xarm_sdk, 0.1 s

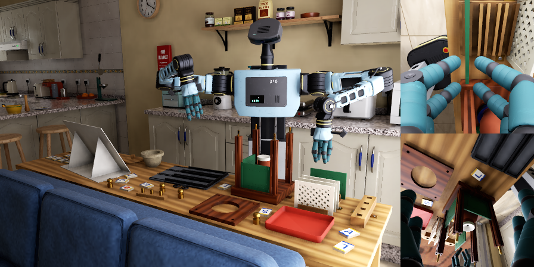R 409 -274 340, -3 21 -98, -99 -16 0, 112, tips 19 -66 131, 19 66 131, -19 66 131, -19 -66 131. L 362 247 157, 0 -1 -100, 93 -37 0, 15, tips 18 16 131, 19 -15 131, -19 -15 131, -19 16 131. Base. Camera 1811 119 556, -95 -25 -20, -25 97 -2
right.set_servo_cartesian([409.0, -273.8, 340.3, -180.0, 12.0, -81.0])
right.set_gripper_position(850)
right.move_thumb(18.8, -65.9, 131.3)
right.move_index(18.6, 66.0, 131.3)
right.move_middle(-18.6, 66.4, 131.3)
right.move_ring(-18.6, -66.2, 131.1)
left.set_servo_cartesian([362.2, 246.8, 156.8, 179.9, 0.3, 68.5])
left.set_gripper_position(112)
left.move_thumb(18.2, 15.8, 130.7)
left.move_index(18.6, -15.1, 131.0)
left.move_middle(-18.6, -15.3, 131.1)
left.move_ring(-18.6, 15.5, 131.0)
base.move(0.0, 0.0, 0.0)

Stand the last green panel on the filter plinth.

right.set_servo_cartesian([409.3, -273.6, 340.3, -180.0, 12.0, -81.0])
right.move_index(18.6, 65.9, 131.4)
right.move_ring(-18.6, -66.2, 131.2)
left.set_servo_cartesian([362.7, 245.7, 136.7, 179.9, -0.1, 68.5])
left.set_gripper_position(111)
left.move_index(18.6, -14.5, 131.0)
left.move_middle(-18.6, -14.7, 131.0)
left.move_ring(-18.6, 15.6, 131.0)
